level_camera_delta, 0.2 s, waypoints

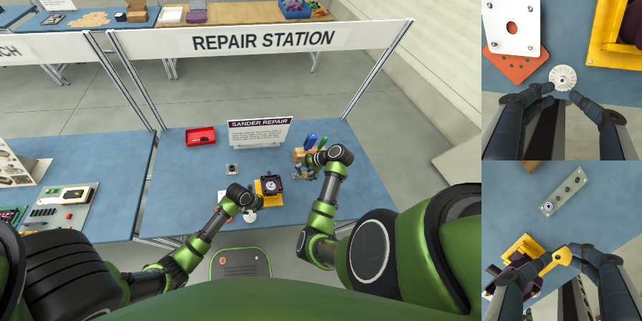R 322 770 392, 2 100 -1, 86 -2 -50, 21, tips 0 -21 145, 12 18 146, -12 17 146. L 50 847 238, -5 100 0, 100 5 8, 21, tips 0 20 145, 12 -19 146, -12 -18 147. Base. Head -4 58. Camera 944, 0 85 53, 100 0 0

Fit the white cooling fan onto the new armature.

R500500500500500500485t500516494i500483493m500487495 L496536495500500500495t500496499i500503499m500503499 B500500500 E500500
